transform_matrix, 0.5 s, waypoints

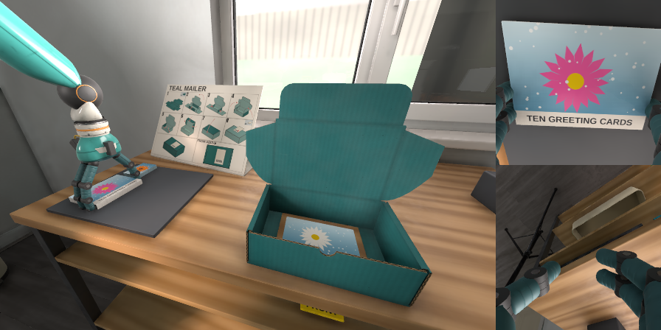R 425 -207 932, 23 -1 -97, 1 100 -1, 35, tips 0 -27 145, 12 25 146, -12 25 147. L 215 610 804, -1 0 -100, 89 45 -1, 123, tips 0 74 145, 12 -67 147, -12 -67 147. Base. Head 46 24. Camera 172 66 1064, 64 65 -41, 72 -70 0
right matrix: -0.973 0.007 0.230 0.425 0.005 1.000 -0.012 -0.207 -0.230 -0.010 -0.973 0.932; gripper: 0.035; thumb: 0.000 -0.027 0.145; index: 0.012 0.025 0.146; middle: -0.012 0.025 0.147
left matrix: -0.449 0.893 -0.009 0.215 0.893 0.449 -0.001 0.610 0.003 -0.008 -1.000 0.804; gripper: 0.123; thumb: 0.000 0.074 0.145; index: 0.012 -0.067 0.147; middle: -0.012 -0.067 0.147
base: 0.000 0.000 0.000
head: 0.798 0.427

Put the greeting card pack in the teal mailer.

right matrix: -0.973 0.007 0.230 0.425 0.005 1.000 -0.012 -0.207 -0.230 -0.011 -0.973 0.933; thumb: 0.000 -0.027 0.146; index: 0.012 0.026 0.147; middle: -0.012 0.026 0.147
left matrix: -0.449 0.894 -0.013 0.215 0.894 0.449 -0.003 0.609 0.003 -0.013 -1.000 0.814; gripper: 0.109; thumb: 0.000 0.044 0.152; index: 0.012 -0.045 0.150; middle: -0.012 -0.043 0.149
